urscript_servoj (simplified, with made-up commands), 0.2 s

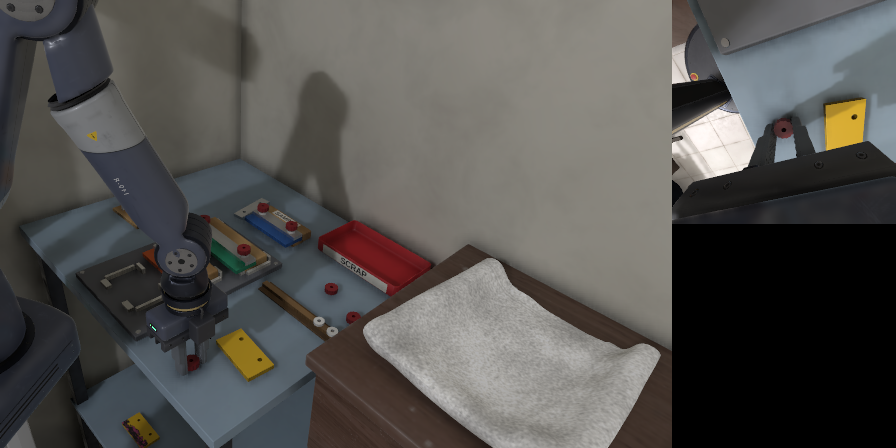R joints 72 34 119 0 26 -129, 156 -287 15, 0 0 -100, 84 -55 0, 24. Torso joints 531. Camera -380 -543 652, 84 9 -53, 17 -98 10
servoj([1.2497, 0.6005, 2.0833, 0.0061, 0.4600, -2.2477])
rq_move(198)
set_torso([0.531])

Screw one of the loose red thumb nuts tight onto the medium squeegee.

servoj([1.2471, 0.5748, 2.0835, 0.0057, 0.4854, -2.2448])
rq_move(255)
